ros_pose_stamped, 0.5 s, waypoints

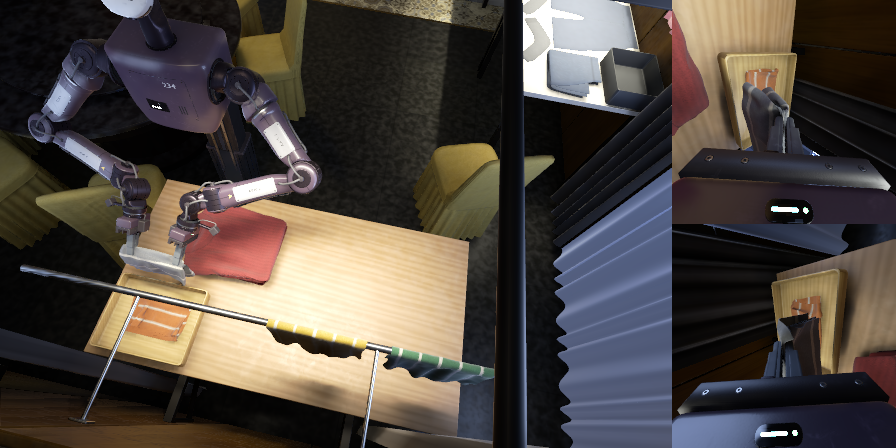R 496 -89 1057, 74 -1 -67, -67 0 -74, 4. L 497 67 1058, 73 -18 -66, 67 0 74, 3. Base. Camera 853 618 2265, -45 -6 -89, -21 98 4
right_pose: {position: {x: 0.4963, y: -0.0890, z: 1.0572}, orientation: {x: -0.643, y: 0.649, z: -0.292, w: 0.284}}
right_gripper: {position: 0.0041}
left_pose: {position: {x: 0.4971, y: 0.0669, z: 1.0580}, orientation: {x: 0.670, y: 0.617, z: 0.230, w: 0.343}}
left_gripper: {position: 0.0030}
base: {forward: 0.0000, left: 0.0000, turn_left: 0.000}

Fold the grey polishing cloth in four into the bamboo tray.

right_pose: {position: {x: 0.4966, y: -0.0883, z: 1.0572}, orientation: {x: -0.642, y: 0.650, z: -0.293, w: 0.283}}
right_gripper: {position: 0.0000}
left_pose: {position: {x: 0.4975, y: 0.0682, z: 1.0579}, orientation: {x: 0.669, y: 0.617, z: 0.230, w: 0.344}}
left_gripper: {position: 0.0000}
base: {forward: 0.0027, left: -0.0395, turn_left: -0.001}
